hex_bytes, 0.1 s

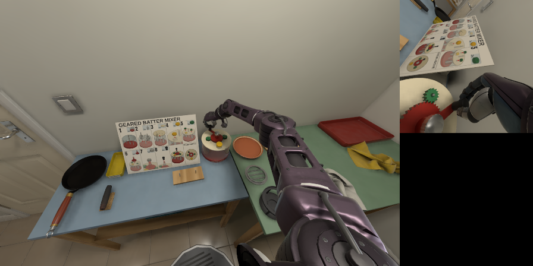R 56 515 589, 4 97 23, -94 -4 34, 15, tips 10 22 105, 19 48 106, 6 51 105, -9 36 47, -18 35 43. Base. Head -21 44. Camera 706, 0 70 72, 100 0 0

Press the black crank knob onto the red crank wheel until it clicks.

7FA8007E8800800800FE2800800800800800800800800800800800800800800800800800800800800
